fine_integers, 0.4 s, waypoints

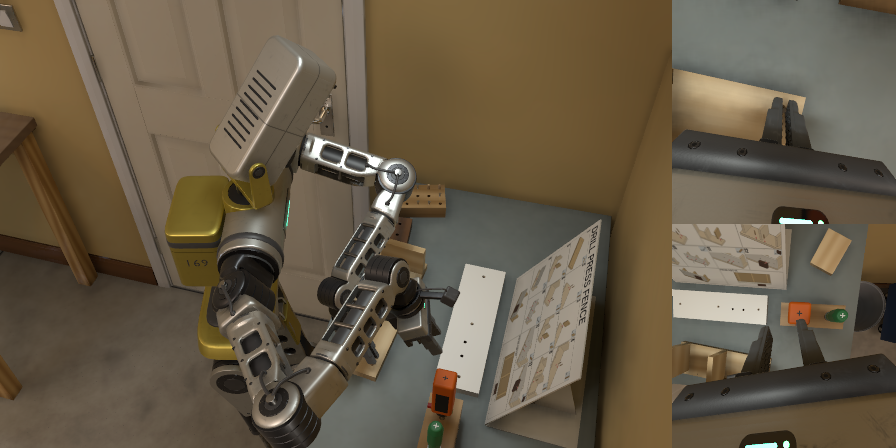R 397 -250 318, 42 0 -91, 0 -100 0, 31. L 277 -113 50, 35 -14 -93, -37 -93 0, 6. Base. Camera 302 -1019 1445, -6 69 -73, 100 4 -5
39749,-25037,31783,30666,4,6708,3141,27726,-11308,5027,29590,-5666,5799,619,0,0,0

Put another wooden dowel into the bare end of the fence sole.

39833,-25085,31740,30665,6,6709,3141,27726,-11308,4227,29643,-5659,5791,44,2,-1,-3
